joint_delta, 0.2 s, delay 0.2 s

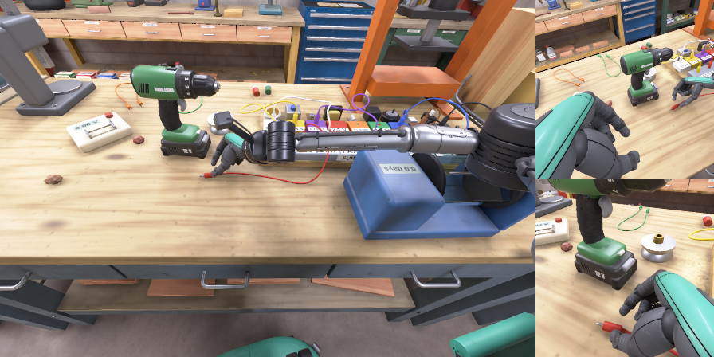R joints 90 46 -98 113 39 -41 107, 532 2 32, 6 62 -78, 100 -7 3, 11, tips 15 28 124, 15 65 125, 6 44 75, -10 40 66, -22 39 60. L joints 15 99 16 107 129 -71 12, 426 297 280, -16 -45 -88, -95 31 1, 10, tips 15 -29 124, 15 -65 126, 7 -43 74, -10 -40 66, -22 -39 59. Torso joints 248. Base. Head -14 40. Camera 134 -21 400, 66 -19 -73, -25 -97 3

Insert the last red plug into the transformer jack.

R480481487484453508531501t500499500i500500500m500500500r500500500l500500500 L498501501498502501498501t500500500i500501500m500500500r500500499l501500499 B500500500
